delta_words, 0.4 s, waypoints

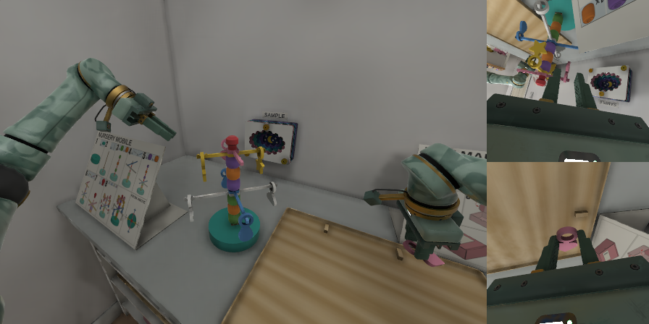R 388 321 280, 31 94 11, 27 -20 94, 32. L -207 115 468, 75 66 4, -9 4 100, 24. Base. Head 31 23. Camera 417, 0 39 92, 100 0 0

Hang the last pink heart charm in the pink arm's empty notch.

R left 88 up 38 away 4 tipaway 12 cw 7 tipleft 12 close 32 L left 30 up 6 near 3 cw 3 tipright 3 B500500500
